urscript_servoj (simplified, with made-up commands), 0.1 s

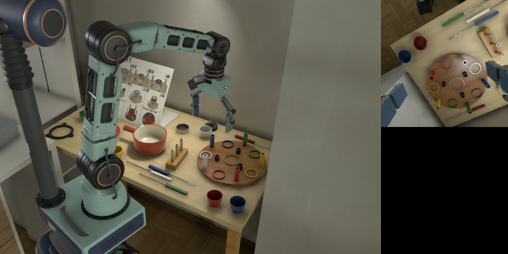R joints 8 5 -2 103 0 71 -10, 433 -73 285, 0 0 -100, 1 100 0, 138. Torso joints 276. Base. Camera -413 -771 997, 61 57 -56, 69 -72 1
servoj([0.1386, 0.0947, -0.0433, 1.8057, 0.0038, 1.2420, -0.1765])
rq_move(0)
set_torso([0.276])
set_base([0.000, 0.000, 0.0000])

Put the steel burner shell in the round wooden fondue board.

servoj([0.0765, 0.1421, -0.0018, 1.7529, 0.0001, 1.2469, -0.0543])
rq_move(11)
